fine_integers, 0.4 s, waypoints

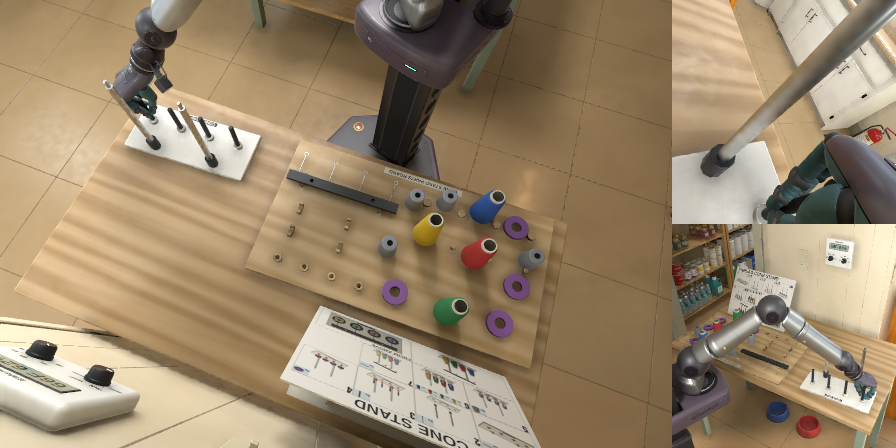R 616 -358 62, -3 -3 -100, 89 -45 -1, 0, tips 14 37 124, 21 48 125, 3 55 125, -13 47 122, -28 49 109. Base. Camera 764 361 871, -27 -20 -94, -65 76 2
61604,-35769,6228,26609,16420,-602,0,1421,3695,12357,2099,4783,12471,276,5490,12503,-1278,4680,12190,-2790,4936,10919,0,0,0

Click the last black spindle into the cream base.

61589,-35763,5662,26616,16425,-592,0,1516,4810,11968,2089,4801,12409,442,4558,12069,-1278,4720,12190,-2774,4972,10918,-9,12,4
